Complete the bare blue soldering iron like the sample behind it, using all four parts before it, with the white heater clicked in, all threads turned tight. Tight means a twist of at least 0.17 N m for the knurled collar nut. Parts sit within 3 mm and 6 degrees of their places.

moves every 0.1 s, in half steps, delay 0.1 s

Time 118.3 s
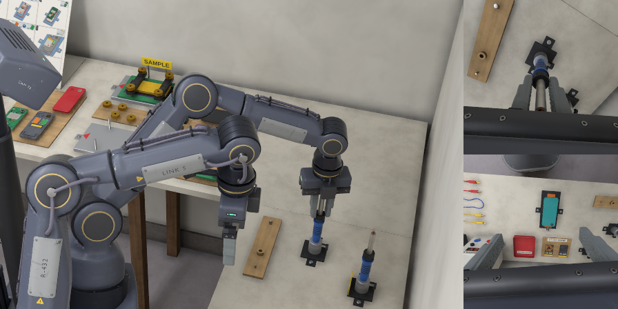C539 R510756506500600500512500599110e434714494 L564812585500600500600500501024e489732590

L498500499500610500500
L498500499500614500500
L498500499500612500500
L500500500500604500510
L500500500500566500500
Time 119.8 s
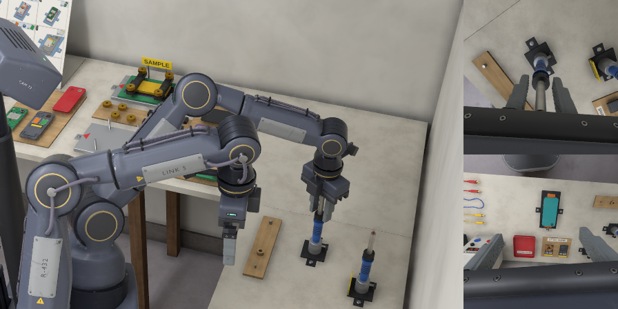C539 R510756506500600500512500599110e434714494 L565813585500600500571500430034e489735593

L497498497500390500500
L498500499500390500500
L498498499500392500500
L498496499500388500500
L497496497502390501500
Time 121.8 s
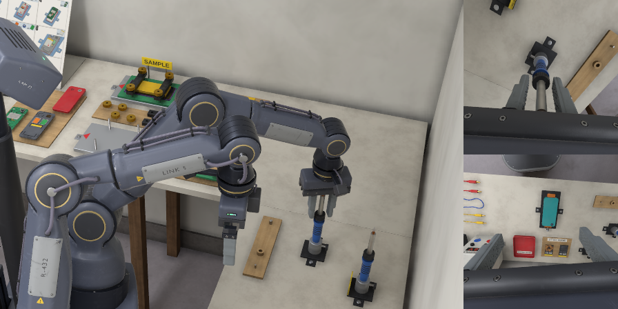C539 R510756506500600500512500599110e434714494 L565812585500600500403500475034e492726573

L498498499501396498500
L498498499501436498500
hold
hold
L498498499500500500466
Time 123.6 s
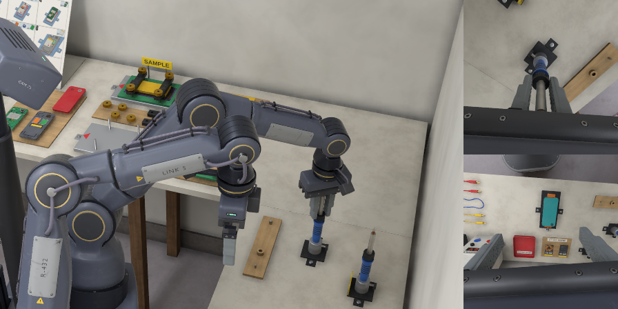C539 R510756506500600500512500599110e434714494 L564812585500600500402500479024e492727573

L498498499500612500500
L498498499500614500500
L498498499500612500500
L498498499500610500500
L499498497500610500500
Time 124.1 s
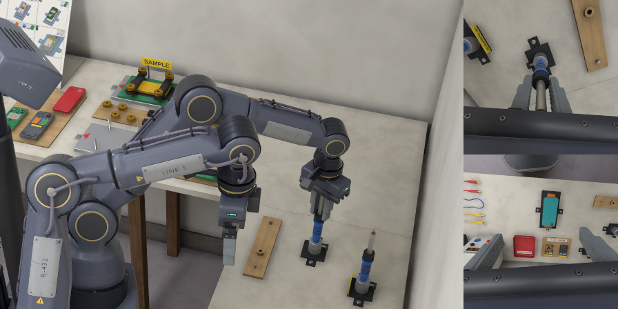C539 R510756506500600500512500599110e434714494 L564813585500600500434500575024e491728578

L499498497500610500500
L499496497500610500500e497510527
L499496497500610500500
L499496497498612499500
L499496497498612499500
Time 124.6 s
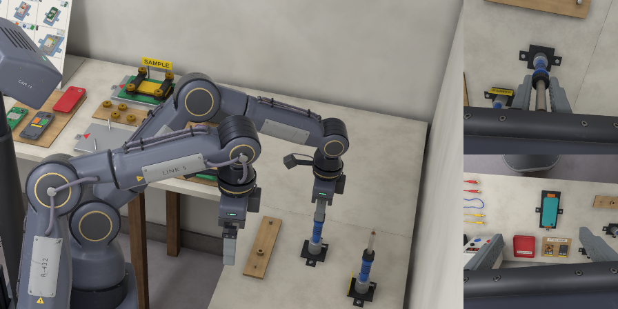C539 R510756506500600500512500599110e434714494 L564813585499600501530500595024e490730585

L499496497500612500500
L499496497500610500500
L499496497500612500500
L499496497500612500500
L499496497500610500500
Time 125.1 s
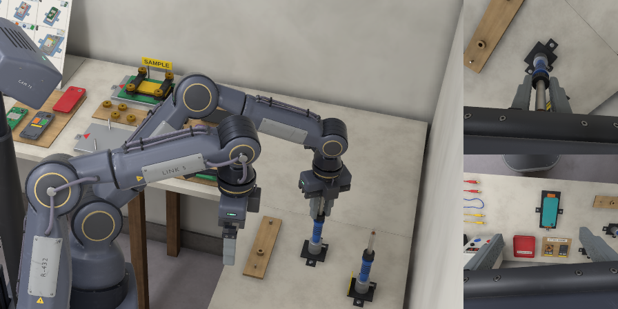C539 R510756506500600500512500599110e434714494 L564813585500600501598500521024e489732590

L499496497499612502500
L499496497499612502500
L499496497500612500500
L499496497500612500500
L499496497500602500510
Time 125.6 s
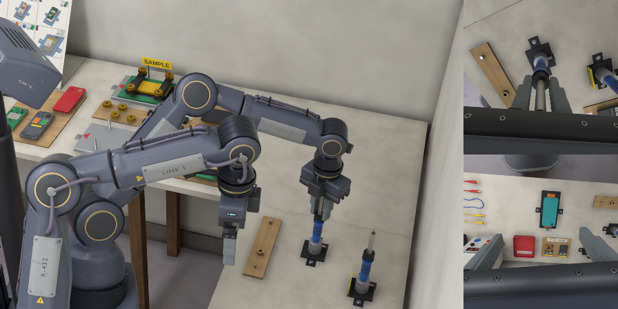C539 R510756506500600500512500599110e434714494 L565813585500600500567500426024e489735594

L499496497500564500509
L499496497500522500500
hold
L496498498500492500500
L496500498500454500500e500502500
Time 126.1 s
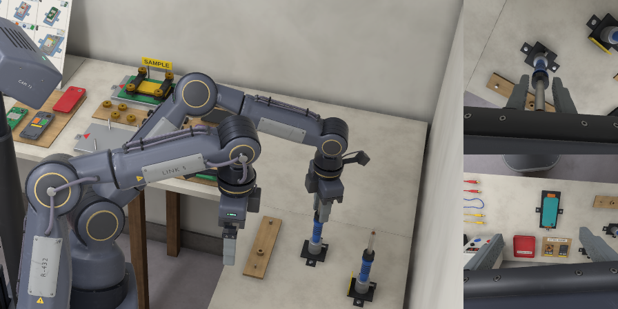C539 R510756506500600500512500599110e434714494 L565812585500600500524500403033e489736596

L496498498500412500500
L498498499500392500500
L499496497501388498500
L498498499501390498500
L496498498500388500500
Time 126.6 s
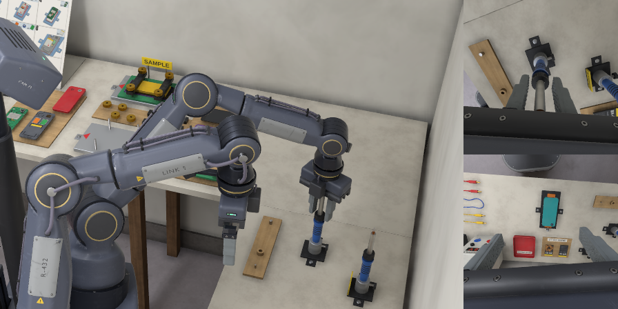C539 R510756506500600500512500599110e434714494 L565812585500600500584500446033e489735593

L496498498500390500500
L499498497500388500500
L498498499500388500500
L498496499500390500500
L496496498500390500500
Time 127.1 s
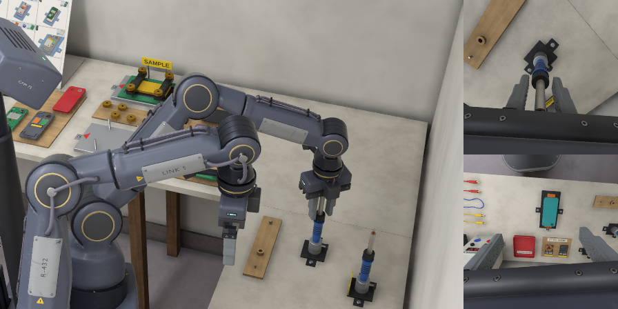C539 R510756506500600500512500599110e434714494 L565813585500600500589500546033e489731588

L496498498500388500500
L499498497500390500500
L499498497500390500500
L498498499500388500500e504496486
L496498498500388500500
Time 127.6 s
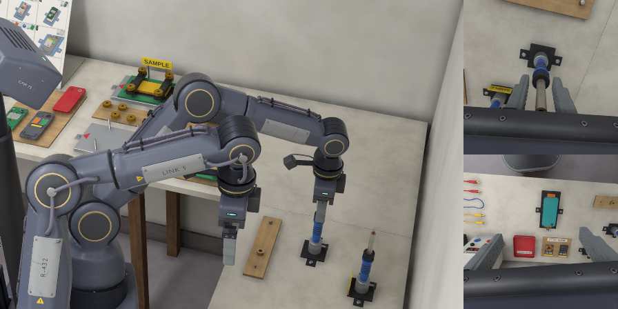C539 R510756506500600500512500599110e434714494 L565812585500600500506500600033e490729583

L496498498500388500500
L499498497500388500500
L499498497500388500500
L499498497500388500500
L496498498500388500500
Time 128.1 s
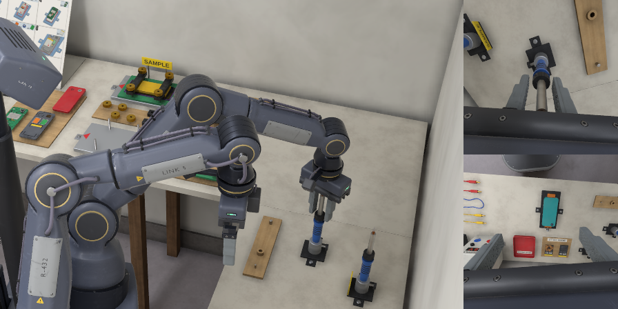C539 R510756506500600500512500599110e434714494 L565813585500600500416500555033e491727577

L498498499500388500500
L498498499502388501500
L498498499502390501500
L497496497501388498500
L496496498501396498500
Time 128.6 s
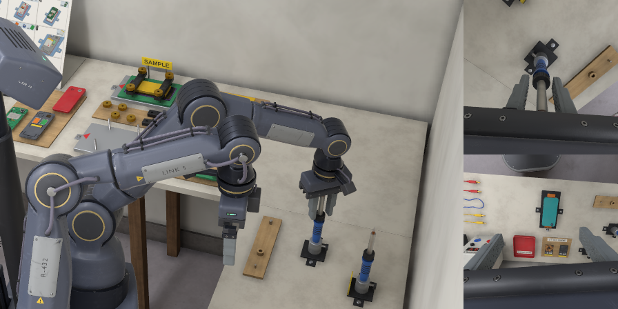C539 R510756506500600500512500599110e434714494 L565813585499600500411499455033e493726571

L496498498500434500500
hold
hold
L498498499500500500467
hold
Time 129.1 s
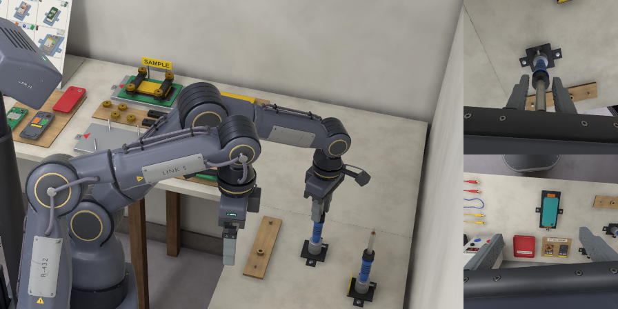C539 R510756506500600500512500599110e434714494 L565813585500600500443500418033e493726568

hold
hold
hold
hold
L498496499501548498500
L498496499501594498500e494502528
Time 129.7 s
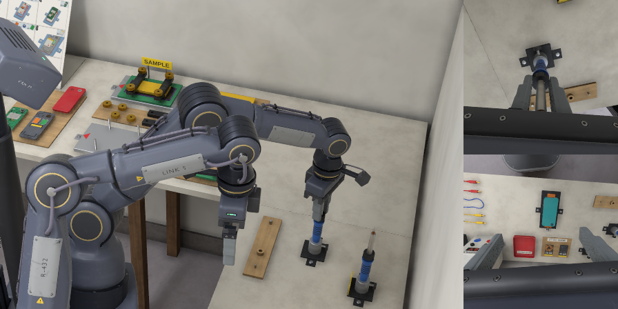C539 R510756506500600500512500599110e434714494 L565813585500600500443500418024e493726568

L498496499500610500500
L498496499500612500500
L498496499500610500500
L498496499500612500500
L498496499500610500500
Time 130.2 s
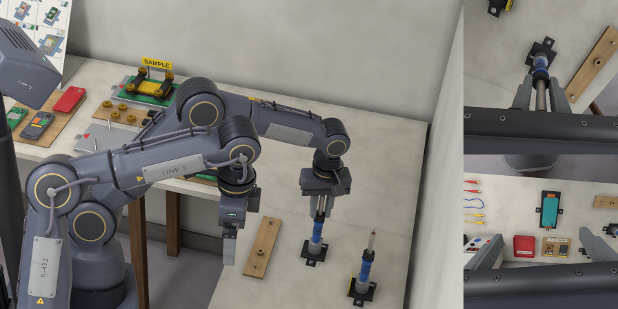C539 R510756506500600500512500599110e434714494 L564813585500600500400500501024e492727574

L498496499500610500500
L498496499500610500500
L498496499500610500500
L499496497500610500500
L499496497500612500500
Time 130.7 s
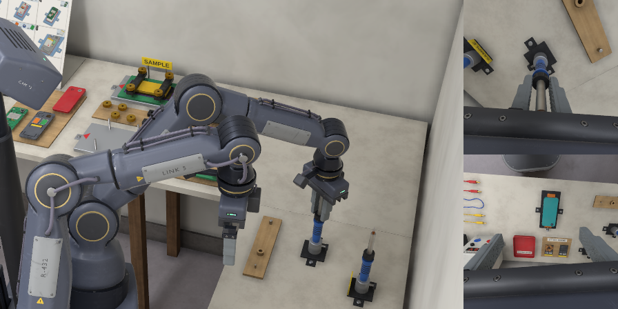C539 R510756506500600500512500599110e434714494 L564813585500600501450499586024e490728580

L499496497500612500500
L499496497500610500500
L499496497500610500500
L499496497500610500500
L499496497500610500500
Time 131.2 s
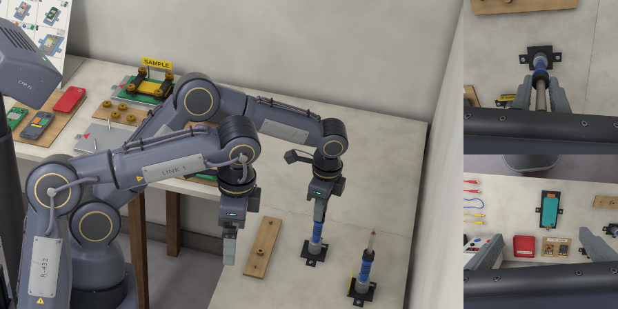C539 R510756506500600500512500599110e434714494 L564813585500600501550500587024e489730585

L499496497500612500500e500516524
L499496497500614500500
L499496497499610502500
L499496497499610502500
L499496497500610500500
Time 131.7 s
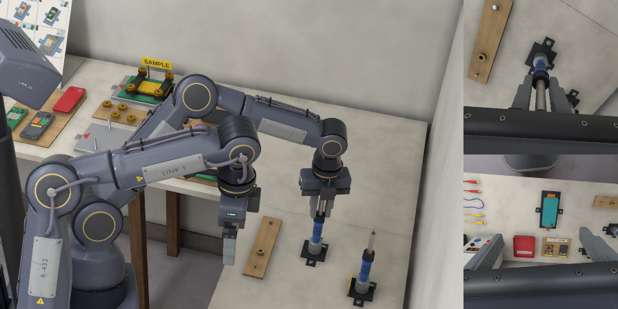C539 R510756506500600500512500599110e434714494 L564813585500600500600500500024e489733591

L499496497500610500500
L499496497500610500500
L499496497500612500500
L499496497500602500510
L499496497500566500500
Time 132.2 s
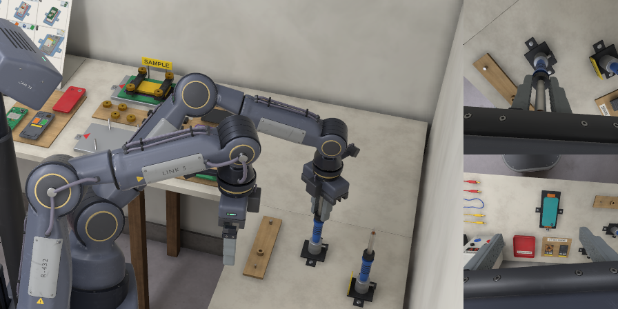C539 R510756506500600500512500599110e434714494 L565813585500600500551500414024e489736595

L498496499500524500500
L496496498500504500500
L496498498500492500500
L497498497500454500500
L499498497500412500500
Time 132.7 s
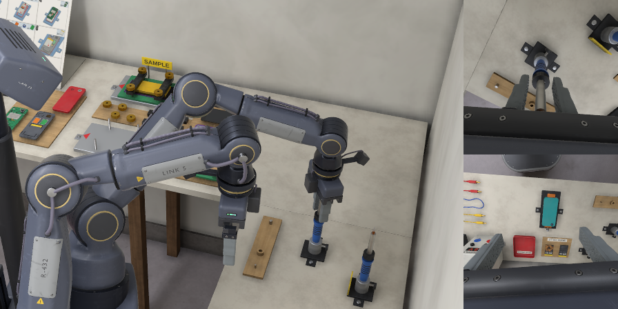C539 R510756506500600500512500599110e434714494 L565812585500600500526500403034e489737596

L499498497500394500500
L498498499500388500500e502492490
L496498498501390498500
L496498498500388500500
L496498498500388500500
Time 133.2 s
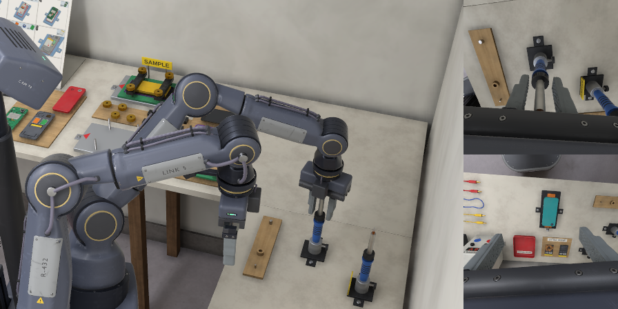C539 R510756506500600500512500599110e434714494 L565812585500600500593500464034e489734592

L498498499500388500500
L499498497500390500500
L499496497500390500500
L498496499500388500500
L498498499500388500500
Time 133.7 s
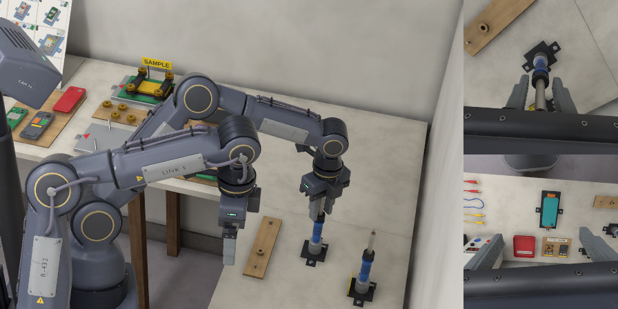C539 R510756506500600500512500599110e434714494 L565812585500600500578500563034e490731587

L496498498500390500500
L496498498500390500500
L498498499500390500500
L499498497502388501500e505498485
L499498497502388501500
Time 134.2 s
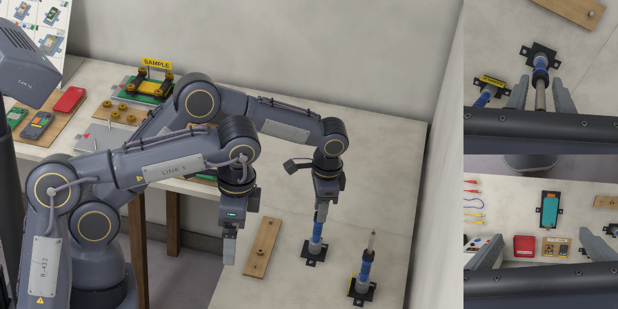C539 R510756506500600500512500599110e434714494 L565812585500600500485500599034e490728582

L496498498500388500500
L496498498501390498500
L498496499501390498500
L498498499500388500500
L498498499500388500500
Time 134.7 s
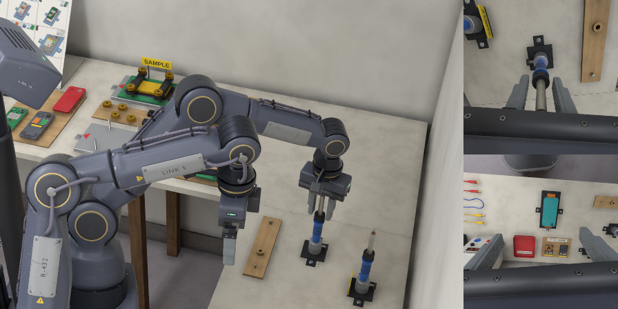C539 R510756506500600500512500599110e434714494 L565812585500600500407500536034e491727577

L499498497500388500500
L497498497500392500500
L496498498500390500500
L498498499501388498500
L498498499501388498500
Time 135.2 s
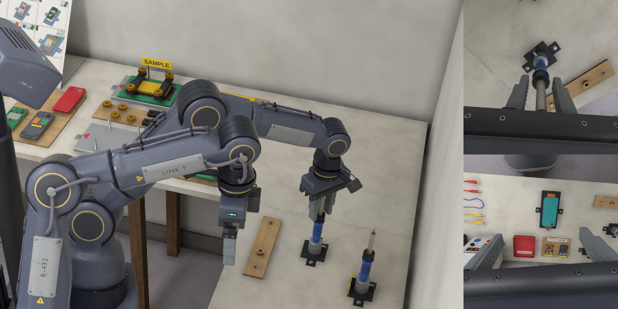C539 R510756506500600500512500599110e434714494 L565812585500600500421500438034e493726570

L496498498500396500500
L498498499500436500500
L499498497500478500500
hold
L498496499502500501466
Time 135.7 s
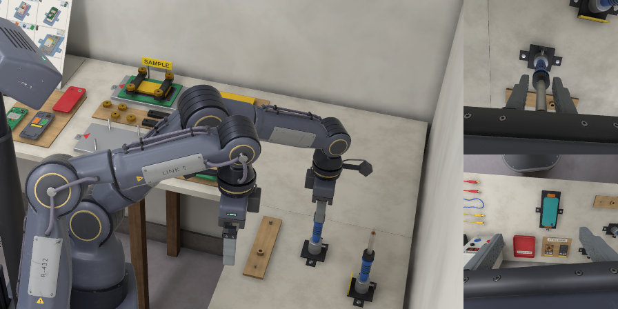C539 R510756506500600500512500599110e434714494 L565813585500600500481500402034e494726565

hold
hold
L496498498
hold
hold
L496498498500544500500
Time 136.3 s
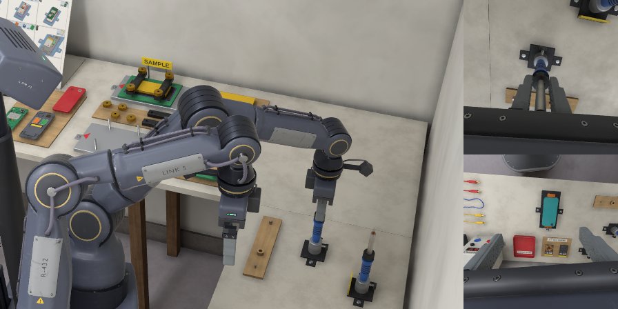C539 R510756506500600500512500599110e434714494 L565812585500600500482500402024e494726565

L496498498500588500500
L496498498500604500500
L498498499500604500500
L498498499500604500500
L498498499500602500500e495506531
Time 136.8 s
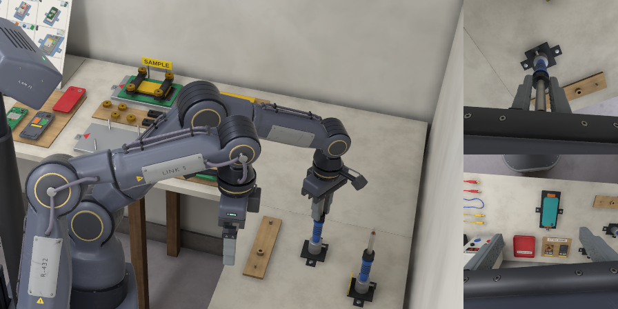C539 R510756506500600500512500599110e434714494 L565812585500600501422500438024e492726569

L498498499500604500500
L498498499500604500500
L498498499499604502500
L498498499499604502500
L500498500500604500500
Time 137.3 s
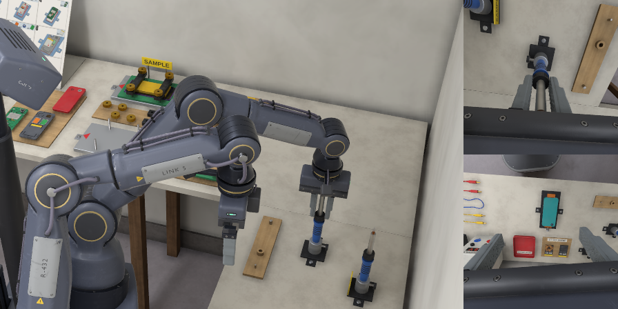C539 R510756506500600500512500599110e434714494 L564812585500600500404500530024e491727576

L500498500500606500500
L500498500500604500500
L500498500500602500500
L500498500501602498500
L501498498501604498500
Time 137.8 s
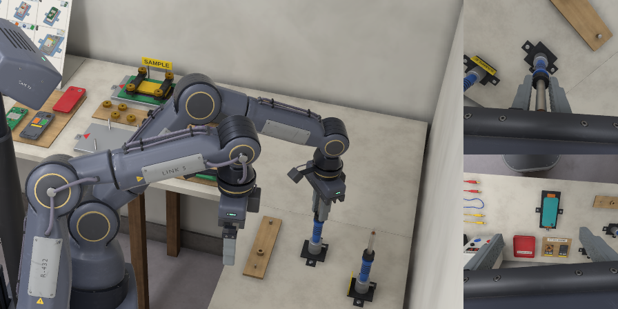C539 R510756506500600500512500599110e434714494 L564812585499600500471500596024e490729581

L501498498500602500500
L501498498500604500500
L501498498500606500500
L501498498498602499500
L499498497498602499500
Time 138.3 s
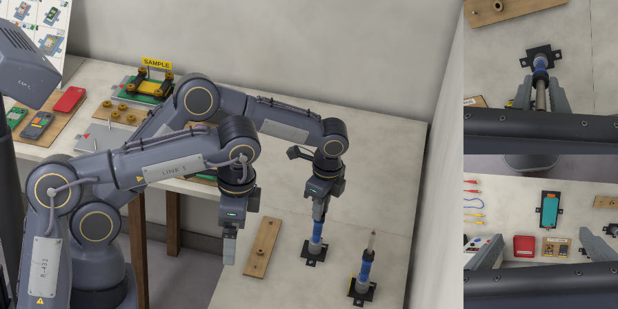C539 R510756506500600500512500599110e434714494 L564813585499600501564500577024e490731586

L499498497498604499500
L499498497500604500500
L499498497500602500500
L499498497500606500500e498516523
L499496497500602500500
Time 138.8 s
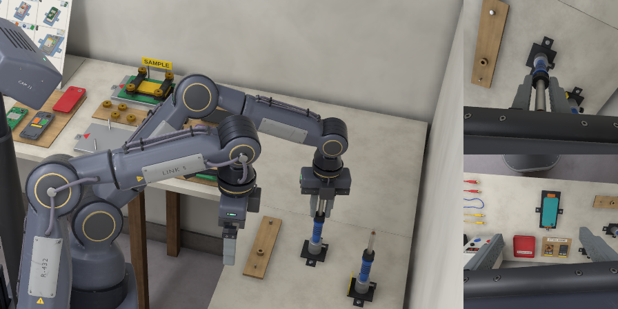C539 R510756506500600500512500599110e434714494 L564813585500600500600500492024e489733590

L499496497500578500500
L499496497500552500500
L497496497498526499500
hold
L497496497500502500500
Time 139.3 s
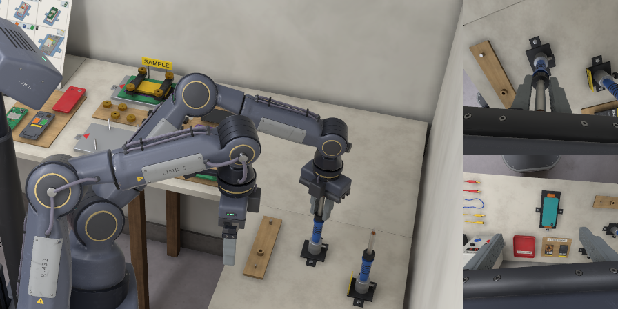C539 R510756506500600500512500599110e434714494 L565813585500600500577500436024e489735594

hold
L499496497500508500500
L499498497500544500500
L499496497500584500500
L499496497500602500500
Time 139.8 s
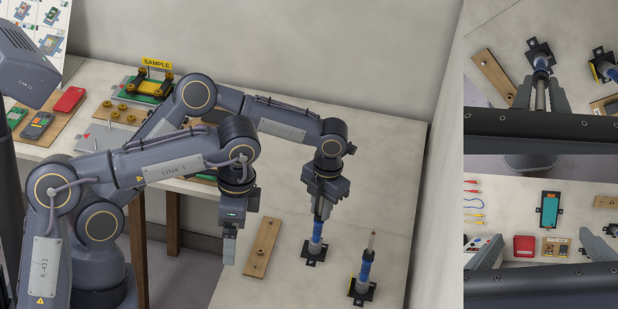C539 R510756506500600500512500599110e434714494 L565813585500600500560500420024e489736595

L498498499500598500500
L499498497500566500500
hold
L496498498
hold
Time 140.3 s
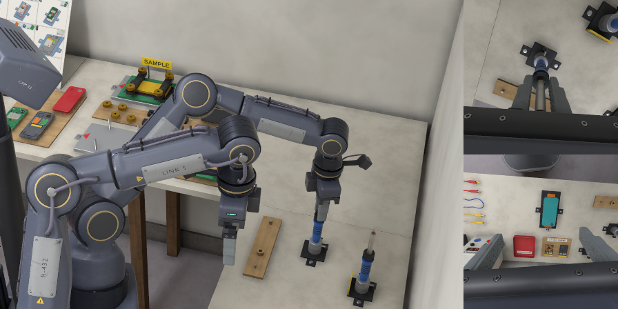C539 R510756506500600500512500599110e434714494 L565812585500600500509500400024e489738597

L496498498500502500521
hold
hold
hold
hold
hold
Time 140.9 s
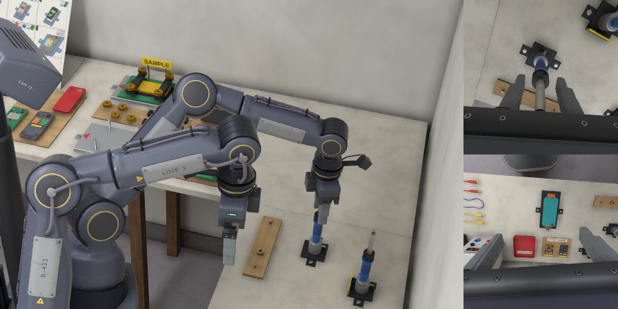C539 R510756506500600500512500599110e434714494 L564812585499600500508500400045e489738597

L498494499
L499478497501496498500
L499456497501492498500
L496434498500488500500
L494418499500484500500
L484410502500480500500
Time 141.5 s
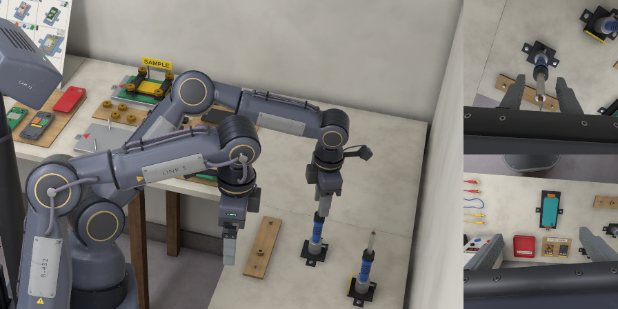C539 R510756506500600500512500599110e434714494 L564804585500600501513501401045e487735595

L473412506500480500500
L461420509500482500500
L452428509500484500500
L455444508
L466462507
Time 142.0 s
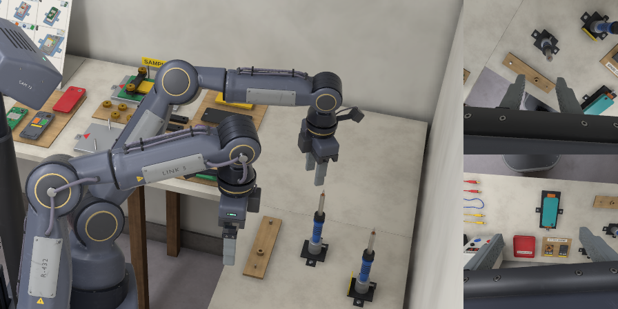C539 R510756506500600500512500599110e434714494 L557782587500600500530500405045e479726593

L481482503
hold
hold
L498498499
hold
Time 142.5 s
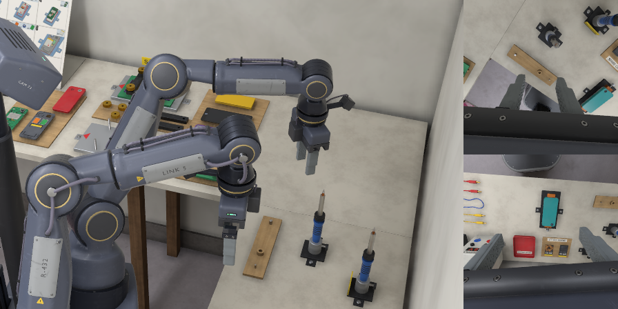C539 R510756506500600500512500599110e434714494 L553777588500600500531500405045e474723593

hold
hold
hold
hold
hold
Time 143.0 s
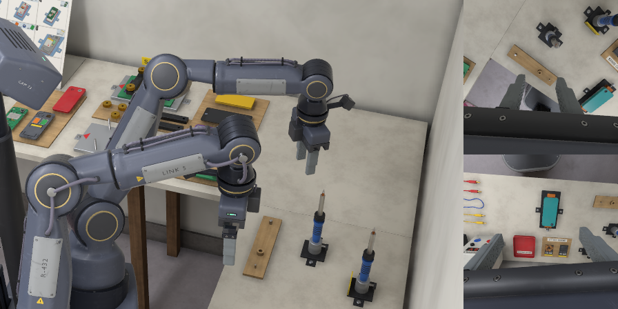C539 R510756506500600500512500599110e434714494 L553777588500600500531500405045e474723593

done
